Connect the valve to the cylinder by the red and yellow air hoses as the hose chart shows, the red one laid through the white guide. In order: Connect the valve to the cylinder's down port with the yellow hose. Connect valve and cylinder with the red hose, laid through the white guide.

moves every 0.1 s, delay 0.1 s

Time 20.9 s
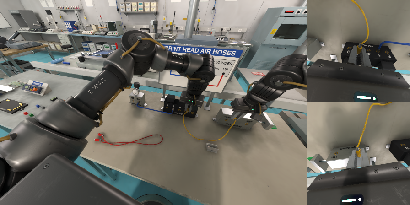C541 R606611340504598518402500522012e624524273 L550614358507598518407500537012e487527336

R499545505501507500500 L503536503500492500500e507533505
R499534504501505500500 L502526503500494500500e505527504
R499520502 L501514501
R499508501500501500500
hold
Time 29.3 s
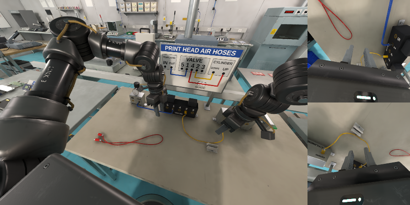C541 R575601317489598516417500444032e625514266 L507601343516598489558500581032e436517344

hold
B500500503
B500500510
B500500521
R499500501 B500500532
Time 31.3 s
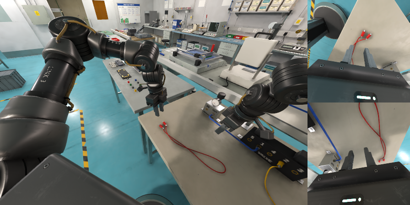C541 R575601318489598516417500444032e625514266 L507601343516598489558500581032e436517344

B500500543
R501500499 L502500499 B500500532
B500500521
R502500499 B500500511
R502500499
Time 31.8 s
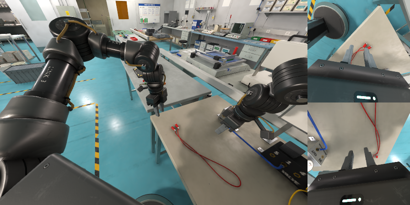C541 R575601318489598516417500444032e625514266 L507601343516598489558500581032e436517344

hold
hold
L500500500
hold
hold
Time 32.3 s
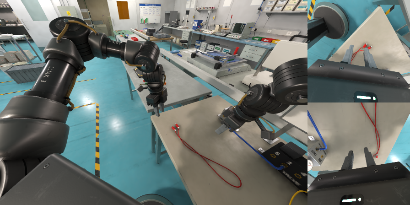C541 R575601318489598516417500444032e625514266 L507601343516598489558500581032e436517344

hold
R500500499 L502501499500507500500
L505502499500516500500
R499500498 L509504500500529500500
R499501498 L513505500500539500500
R499501497 L515506500500547500500e538493495
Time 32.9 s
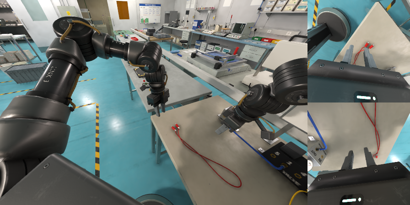C541 R575601317489598516417500444032e626514266 L509602343513598485577500564032e443516344

R499501497 L516506499500552500500e544490492
R499501496 L517506500500555500500e548489488
R499501496 L517507500500554500500e548491486
R499501495 L516507501500554500500e548491483
R498500495 L516507502500555499500e547491481
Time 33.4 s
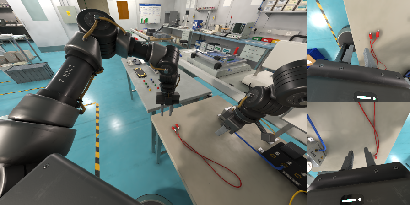C541 R574602316489598516417500444032e626514266 L517606343497598480599500486032e464512339

R498501494 L516507502500555499500e545493480
R497502494 L517507502501555499500e541499482
R497502494 L516507503501554500500e535506486
R497502494 L516508503500553500500e530509489
R498501494 L515509504500554500500e526509490
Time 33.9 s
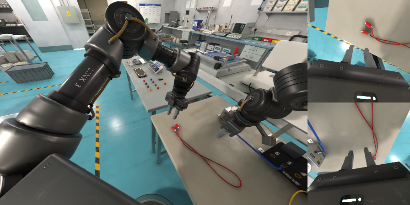C541 R573603313489598516417500444032e626514265 L525609345483598490551500414032e483512332

R498501495 L516510504500554500500e522508491
R498501495 L515511503500555500500e517510494
R498501495 L515511503500554500500e511510498
R498501496 L513513503500555500500e506508500
R498501497 L511515503500554500500e502510504
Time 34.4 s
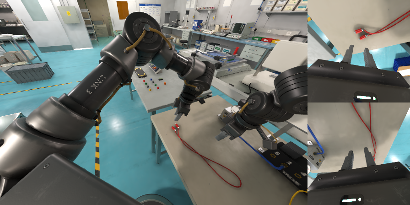C541 R572603311489598516417500444032e626514265 L532614346481598506466500406032e490517329

R498501497500499500500 L509516502500552500500e499508505
R499501497 L508516502500548500500e497504504
R499500498 L505513501500538500500
L504509500500526500500e496503504
R500500499 L502504500500514500500
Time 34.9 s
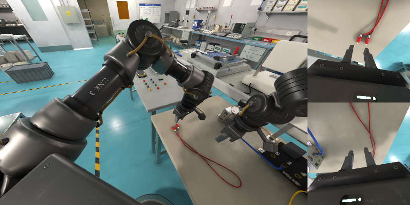C541 R572604309489598516418500443032e627514265 L536621347491598518411499455032e490519331

hold
hold
hold
L499509500500500499494
L499518500
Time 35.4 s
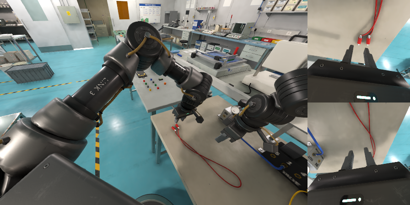C541 R572604309489598516418500443032e627515265 L536622348492598518407500462031e490520332

R499500500 L499527499500501500500e502523508
L500527500e502527509
L500525499
L499520500500500500474
L499512500
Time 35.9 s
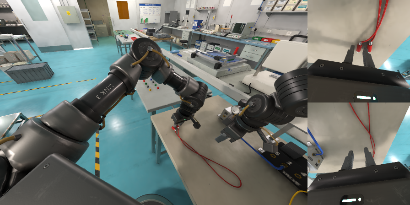C541 R572604309489598516418500443032e627514265 L536634347493598518407500463013e491530335

hold
hold
hold
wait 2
L500495498
L500484497500499500500
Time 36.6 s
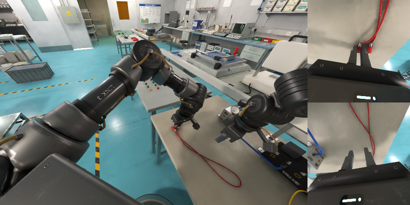C541 R572604309489598516418500443032e627514265 L536634347493598518407500463012e491530335

L497472499500492500500
R499499500 L491467504500482500500
R491501506 L481474513500469500500
R482504514 L474485522500459500500
R468507526 L469495528500453500500
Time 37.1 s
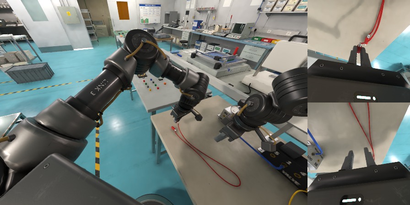C541 R569604312489598516418500443032e624515268 L530622351487598515425500434012e485525337

R458509536 L468498530500452500500
R450510541e451506543 L468498529500451500500e483508512
R448511541e447507541 L469497528500451500500e484504509
R448512540e445509537 L470496527500451500500e484505509
R449514539 L470496527500452500500e483505509
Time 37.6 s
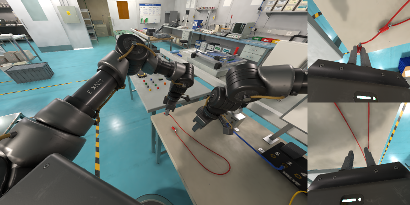C541 R547609329489598516418500443032e602518286 L516621364481598501496500400012e477528341

R454519537 L472497526500455500500e485505508
R460525532 L475498524500459501500e486507507
R472527522 L482499518500468500500e490507506
R483525514 L488499512500478500500
R494516506 L494498506501489500500
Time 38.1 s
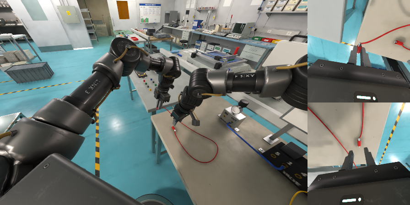C541 R530620342489598515418500443032e584527296 L505620374484598489554499416012e471531344

R499507502
R500501500501500500500
L501500499500500500500
hold
R500503500500504500500 L500500500
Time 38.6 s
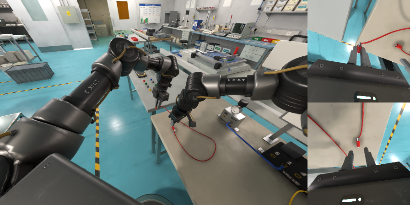C541 R529622343489598516418500443032e583529297 L504620375484598489557500418012e470531345

R500509500500510500500
R500518499500514500500
R500526499500516500500
R500529500500512500500
R500527500500507500500
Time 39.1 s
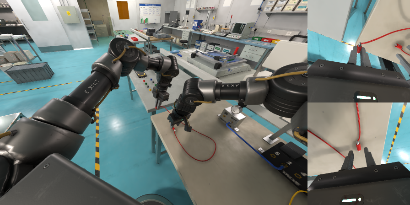C541 R529631343492598518408500460032e581536299 L504620375484598489557500418012e470531345

R500519500500502500468
hold
hold
hold
hold
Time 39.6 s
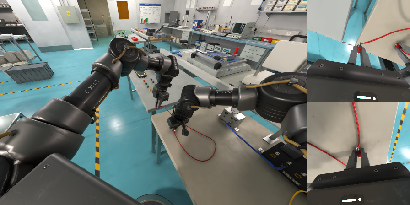C541 R529635343492598518407500462012e581540300 L504620375484598489557500418012e470531345

R500500500
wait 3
L506508494
L513517488
L518527484499500501500
L518530485
L512528490
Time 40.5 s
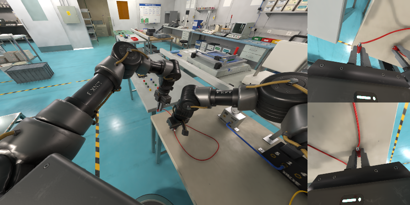C541 R529635343492598518407500462012e581540300 L509627371483598488557500418012e475537344

L506522495
L501512499
L500505500500500500510
hold
hold
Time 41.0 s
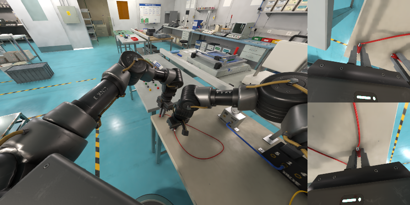C541 R529635343492598518407500462012e581540300 L512634369483598488557500418012e477541345

L499500500
L499500500
L500502500501500499500
L501505500
hold
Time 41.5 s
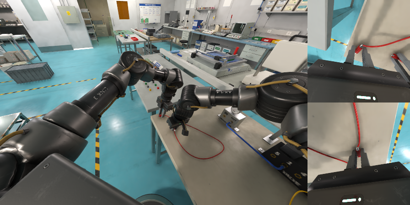C541 R529635343492598518407500462012e581540300 L511635369483598489557500418022e476541345

hold
hold
L500500499500517500500
L499500498500531500478
L500500498500528500500
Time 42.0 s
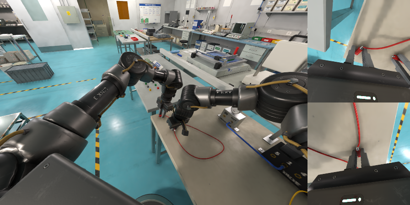C541 R529635343492598518407500462012e581540300 L512636369483598491547500412022e477540344

hold
hold
L499500500
hold
hold
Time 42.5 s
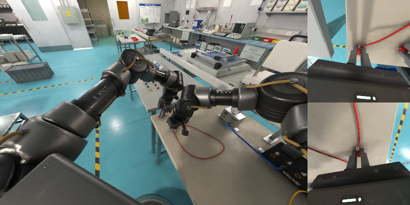C541 R529635343492598518407500462012e581540300 L511636368481598494530500405012e477539344

hold
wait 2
R500493499 L502488501
R501485497 L504476501500498500500
R503475494e505479495 L502463499500489500500
R506469491500501500500e507474493 L497460495500478500500
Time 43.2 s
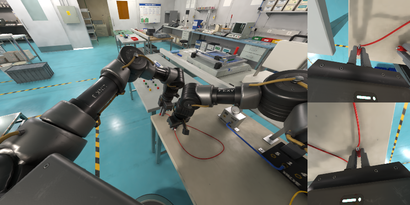C541 R530631342492598518408500462012e582537299 L512629368482598493534500406012e477534343

R514466488500503500500 L490463493500464500500e479477502
R522468485500505500500 L484469491500454500500e470477504
R531472481500506500500 L481475490499448500500e461481506
R536474478500507500500 L481476489499447500500e455482506
R540475476499508500500 L481476489499446500500e451486506
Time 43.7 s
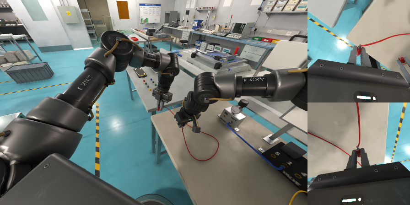C541 R541616334494598520405500469012e594525292 L506614364491598483588500452012e462524345

R540475476499508500500 L480476490500446500500e449484503
R540475477499508499500 L481477490500446500500e447490502
R539475477500508499500 L481477491500446500500e447494501
R540475477500508500500 L480477491499446500500e448493497
R540475476500508500500 L480476492499446500500e449491494
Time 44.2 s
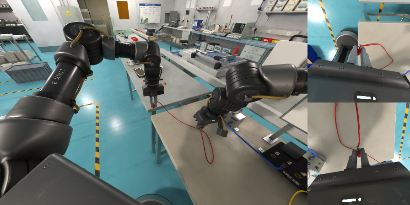C541 R560605323497598520402500482012e611516279 L497603360507598482593500537012e437520345

R540476476499508500500 L481477492499447500500e453494492
R540475476499508500500 L481476493500447500500e455497491
R540476477499508500500 L480477493500447500500e459498490
R540475477500508500500 L479477494500446500500e464488485
R539475477500508499500 L479477493499446500500e469485484
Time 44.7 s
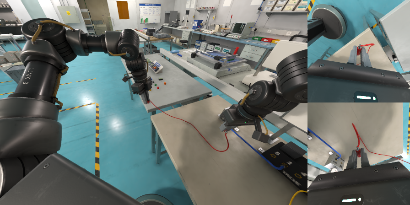C541 R579593313499598520400500495012e626509262 L487592356519598494533499595012e416517341

R540475476500508499500 L478477493499446500500e473483482
R540475476499508500500e517484455 L479476493499446500500e478480481
R539476477500508500500e515485454 L478477494499447500500e484477480
R538476478500508500500e511485456 L478478494499448500500e489472478
R535479479500507499500e507486460 L479480493500453501500e492476481
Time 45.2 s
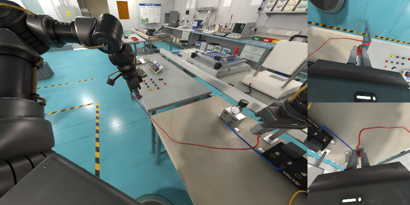C541 R597582302501598520400500508012e635503241 L477581354517598510449500586012e406507331

R528483484499505500500e504489469 L484484495500462501500e496482485
R519488489500504500500 L489489496500474500500e499487489
R510494495 L494495499500486500500e500491493
L497498500
hold
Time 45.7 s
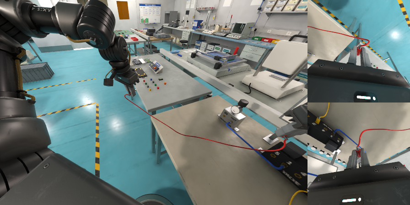C541 R606576297503598520401500514012e636501231 L472576352512598516420500560012e404501326

hold
hold
hold
B499500500
B492500496
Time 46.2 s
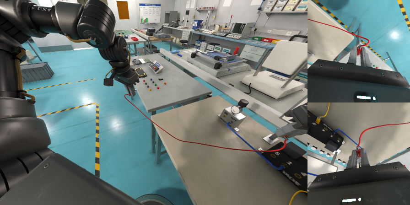C541 R606576297503598520401500514012e636501231 L472576352512598516420500560012e404501326

B480500490
B466501483
B454501478
R499497494 B445501474
L500498497 B438502471
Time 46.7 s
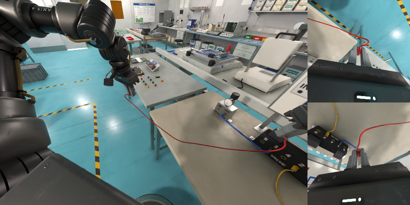C541 R606577297502598520401500514012e636501231 L472576352512598516420500560012e404501326

B435502468
B435502469
R500500500 B436502471
B444501473
B451501477
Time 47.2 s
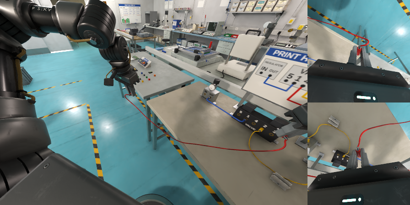C541 R606576297503598520401500514012e637501232 L472576352512598516420499560012e405501327

B464501483
R500502505499500500500 L500502504 B476500488
R501502505 B490500495
L500502504499499500500 B501500492
B508500481
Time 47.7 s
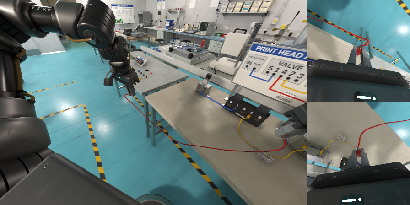C541 R606576297503598520401500514012e637501232 L472576352512598516420500560012e405501327

R502501501 L502501502499500500500 B513500465
B518499451
L504499499 B522499440
R502501499 B525499432
B527498427
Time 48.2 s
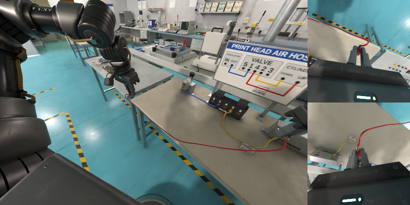C541 R606576297503598520401500514012e636501231 L472576352512598516420500560012e405501327

B529498420
R501499499 B529498421
B528498424
L501499499 B526498428
B523498436
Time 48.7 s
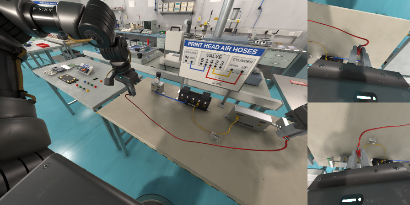C541 R606576297503598520401500514012e635501233 L472576352512598515420500560012e401501323

B520499446
R498499500 B516499457
L498500499 B511499472
B506500485
R498499500 L496499498
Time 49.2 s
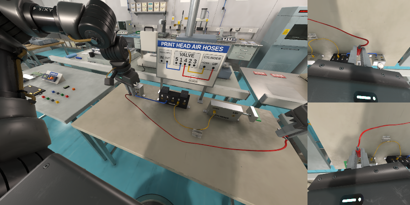C541 R606576297502598520401500514012e636501231 L472576352512598515420500560012e404501326

hold
L498499499
hold
hold
hold
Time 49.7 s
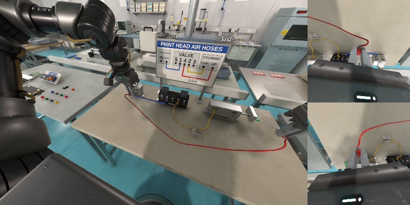C541 R606576297503598520401500514012e636501232 L472576352512598516420500560012e404501326

hold
hold
hold
R509507504501502500500 L505507504500498500500
R519516509501505500500 L510515510501495500500
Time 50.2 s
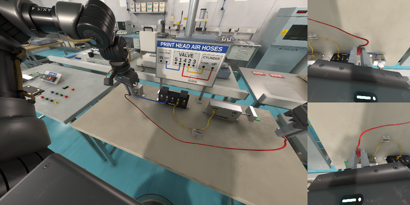C541 R606576297503598520401500514012e636501232 L472576352512598516420500560012e404501326

R533528516502508499500 L518527518502492499500
R543537521503511499500 L524536524503489498500
R549542524504512499500 L528542528503487498500
R551543525504513499500e512529510 L529544529503486498500e538521525
R552542523504513498500 L526545530504485498500e538523523
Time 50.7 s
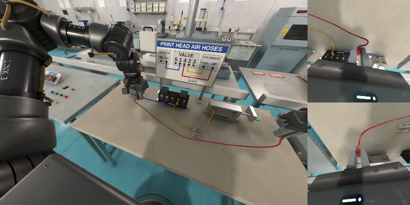C541 R625593307507597523405499531012e643513235 L483593363510597521410500544012e418509337

R551541520504513498500e512534509 L520544529504485498500e532525520
R548535511504511498500e514535502 L504537526504487498500e516524514
R543528503503510498500 L489528521503489499500e497524510
R535519495503508498500 L479518515503491499500e484523507
R526512491502506498500e508516489 L478512509502493499500e483520505
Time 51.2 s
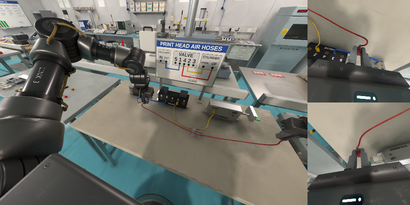C541 R646609312514596526412500547012e647526236 L484609374507596528403500525012e423520344

R515506494 L485506505
hold
R502501500500501500500 L500499500500500501500
L500499500
hold
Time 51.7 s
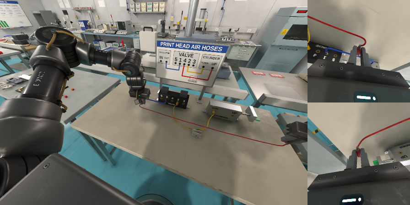C541 R651611310515595526413500550012e649529234 L481611376506596529402500522012e421522344

hold
hold
hold
hold
hold
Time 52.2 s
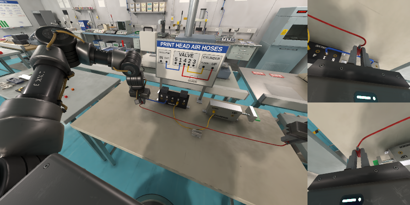C541 R651611310515595526413500550012e649529234 L480611376506596529402500522012e421522344

hold
hold
hold
hold
hold
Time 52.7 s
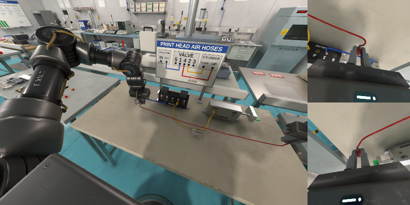C541 R651611310515595526413500550012e649529234 L480611376506596529402500522012e421522344

hold
R500505499 L500506499
R500511499 L500512499
R500516499 L500516499
R500517499e504517501 L500516499
R499517499 L499516499
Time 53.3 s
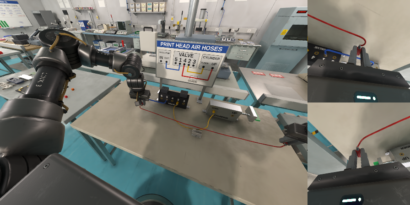C541 R651615310515595526413500550012e650532234 L481615375506596529402500522012e421526346

R499518498 L499518498
R500520499 L499520499
R499521500 L500522500e499522506
R498518505500499500500 L504519502
R495509511 L510510505499501500500
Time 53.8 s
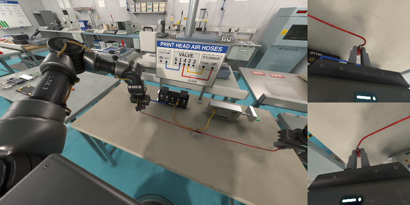C541 R650624310515595526413500550012e651538236 L480624375506596529402500522012e422534348

R490492521499498501500 L521492509499502500500
R485476530498497501500 L532476512498502500500
R478467536498497501500 L540467512499503500500
R473467537498497501500 L544467509498503500500
R468470537498497501500e475478537 L547470505498503501500
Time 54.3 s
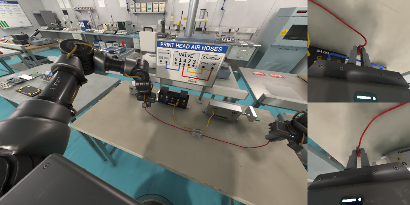C541 R644617322513596525411500547012e645533249 L493618380507596526403500525012e435529349

R466473536498497501500 L549473503498503501500
R463476536498497500500 L552476501499503501500e551485492
R460481537498497501500 L554480499498504500500e553490491
R462497537498496501500 L551496501498504500500e552501492
R469515534498496501500 L545515504498504500500e548514494
